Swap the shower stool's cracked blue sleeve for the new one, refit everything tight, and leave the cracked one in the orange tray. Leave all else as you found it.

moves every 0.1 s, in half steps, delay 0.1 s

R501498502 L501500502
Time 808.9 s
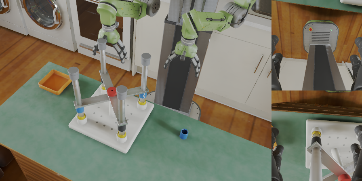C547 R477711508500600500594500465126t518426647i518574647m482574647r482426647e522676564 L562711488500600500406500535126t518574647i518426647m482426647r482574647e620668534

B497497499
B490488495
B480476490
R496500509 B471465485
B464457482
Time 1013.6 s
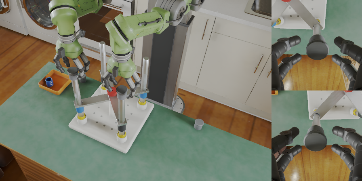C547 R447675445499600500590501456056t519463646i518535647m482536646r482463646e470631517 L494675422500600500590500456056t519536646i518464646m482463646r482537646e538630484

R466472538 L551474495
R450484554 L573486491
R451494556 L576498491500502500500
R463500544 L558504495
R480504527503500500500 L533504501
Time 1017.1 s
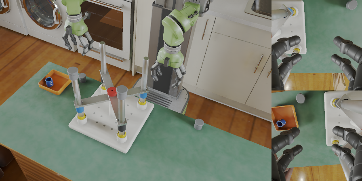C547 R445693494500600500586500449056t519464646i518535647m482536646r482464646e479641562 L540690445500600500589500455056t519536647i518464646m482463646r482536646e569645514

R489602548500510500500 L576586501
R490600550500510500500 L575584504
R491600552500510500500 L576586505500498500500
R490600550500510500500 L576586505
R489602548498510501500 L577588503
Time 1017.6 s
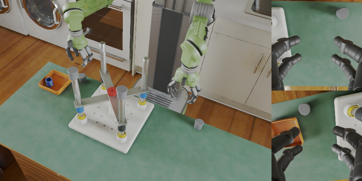C547 R441719505500600501581500441056t519464646i518535647m482536646r482464646e480658572 L559712445500600500590500455056t519536647i518464646m482463646r482536646e579659519

R489602546498510501500 L573588501
R489598543500510500500 L571590502
R490588537500508500500 L570588503
R495568524 L565588504
R498548511498502501500 L554584502
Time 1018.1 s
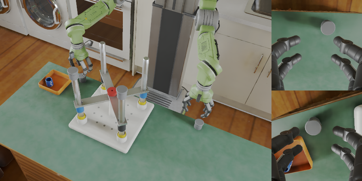C547 R438745516501600501576500435056t519464646i518535647m482536646r482464646e481670579 L578736445500600501590500456056t519536647i518464646m482463646r482536646e587668521

R500522503 L534568502
L512548503
L501522502
L500506503
hold
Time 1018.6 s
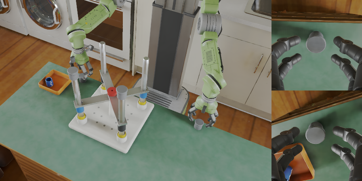C547 R438751517500600500575500434056t519464646i518535647m482536646r482464646e481672579 L585751445500600501590500456056t519536647i518464646m482463646r482536646e590672520

hold
hold
hold
L498498501
hold
hold
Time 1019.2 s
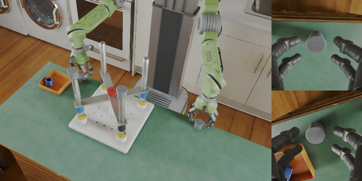C547 R438751517500600500575500434056t519464646i518535647m482536646r482464646e481672579 L585751445500600500590500456056t519536647i518464646m482463646r482536646e590672520

hold
R501522504t500505500i500494500m500495500r500505500 L500520503t500494500i500505500m500505500r500495500
R499542506500502500500t500511500i500489500m500489500r500511500 L501540504498502501500t500489500i500511500m500511500r500489500
R498550504t500512500i500488500m500488500r500512500 L499548506t500488500i500512500m500512500r500488500
R498542501498502501500t500512500i500488500m500488500r500512500 L500542503t500488500i500512500m500511500r500488500
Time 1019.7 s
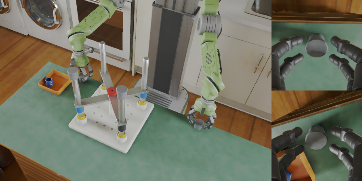C547 R438757518500600501575500434042t519471646i518529647m482530647r482470646e481673579 L585757445500600500589500455042t519529647i518470646m482470646r482530646e590672519

R500530503t500511500i500488500m500488500r500512500 L500530503t500488500i500511500m500511500r500488500
R502516503t500505500i500496500m500495500r500505500 L501516502t500495500i500510500m500511500r500489500
R500506503t500508498i500487496m500487496r500513496 L501504502t500495500i500504500m500504500r500495500
R501500504500498500500t500501500i500498500m500498500r500502500 L501496504500498500500t500497500i500504500m500504500r500496500
R500484503t500503499i500495499m500495499r500504499 L501484504t500493498i500509497m500508497r500491497
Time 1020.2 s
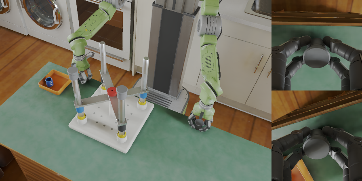C547 R438763517500600500575500433017t519483646i518516646m482516646r482483646e480674578 L585762445500600500589500455018t519517647i518483647m482482647r482517647e590673518

R501470502t500515494i500479491m500479491r500521491 L500470503t500482491i500526487m500526487r500474487
R501462502t500526486i500463478m500463478r500537478 L500462500t500479489i500530484m500530484r500470484
R501464502t500530482i500459472m500459472r500542472 L501464504t499483491i500525487m500525488r500474487
R500476503t499527484r500540474 L501474502t499484492i500525488
R500490503 Lt499483492i500526487m500525488r500473486
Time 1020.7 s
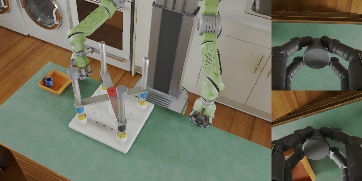C547 R438755517500600500575500434007t521490643i518513645m482513645r482485645e481673579 L585755445500600500590500456011t519513645i518486645m482486645r482514645e590673520

Rm500462474 Li500527486m500526487r500472485
Lt499482491
hold
L500498503
R501488502 L498490504
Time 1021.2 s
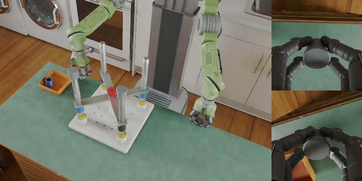C547 R438755517500600500575500434007t521490643i518513645m482513645r482485645e481673579 L585755445500600500590500456011t520513645i518486645m482486645r482514645e590673520

R501470502500498500500 L498474504
R500444500500496500500 L488450507
R502418499500494500500 L471426512
R502398496499492498500 L456408515t499481491i500529485m500528486r500471484
R505390494499492498500 L446402518t499479489i500532482m500532483r500467481
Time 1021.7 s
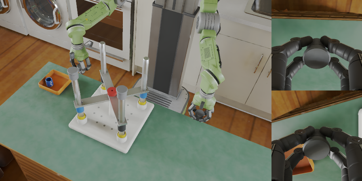C547 R438740517500600500578500437007t521490643i518513645m482513645r482485645e482669581 L580741447500600500590500456011t520513645i518486645m482486645r482514645e588672524

R507388490500492500500 L440402520t499476487i500536479m500535480r500464478
R511390484500490500500e497450482 L437404519t498475486i500537477m500536478r500463476
R513388478502490499500 L437404519i500535478r500463477
R519390476502490499500 L437406522t498480488i500533480m500533480r500465479
R524392472502492499500 L435406523t498482490i500531483m500531483r500467482
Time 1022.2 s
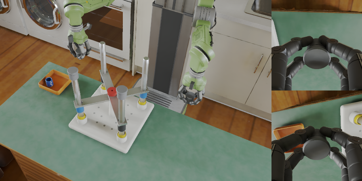C547 R441714513500600499582500443006t521490643i518513645m482513645r482485645e482660579 L566719451500600499590500456007t520510644i518486645m482486645r482514645e584667526

R529396468502492499500 L432408526t498483491i500530484m500529484r500469483
R535398464500492500500 L432408526i500529484
R541402462500492500500 L430410527t498484491i500528485m500528485r500470484
R549406461500492500500 L428412527e468436497
R556412458500490500500 L426416528t498484492m500527486r500471485e468422501
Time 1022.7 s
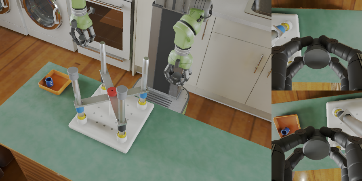C547 R449688504500600500586500449006t521490643i518513645m482513645r482485645e483646572 L548696457500600499590500456007t521510644i518486645m482486645r482514645e577657526

R568422457500490500500 L426416531t498487493i500524488m500524488r500474487e468416504
R578432457500492500500 L425418533t498491496i500519492m500519492r500480491e467422502
R576450465500494500500 L424422535m500518492e463436500
R568470477499494498500 L419428535m500519492e459446498
R547494490 L427446532
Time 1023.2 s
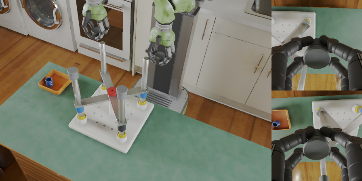C547 R468671492500600500589500455006t521490643i518513645m482513645r482485645e490633563 L527674465500600500590500456008t521511645i518486645m482486645r482515646e566636528

R520514497 L440468527
R504522502 L463496520
L483518510i500518492m500518492r500480491
L496524505
L504514502
